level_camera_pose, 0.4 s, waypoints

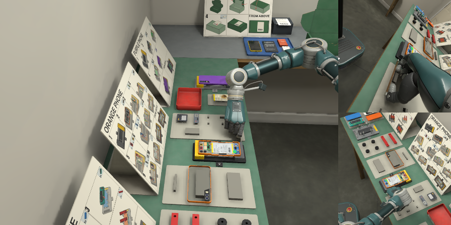R 254 833 991, 0 100 0, -9 0 -100, 22, tips 16 21 106, 17 72 108, 6 43 74, -10 40 66, -21 39 60. Base. Camera 833, -1 59 81, 100 2 0
R563708498500600500491500400022t500500500i500500500m500500500r500500500l500500500 B500500500

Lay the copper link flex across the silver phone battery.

R564706498500600500491500400022
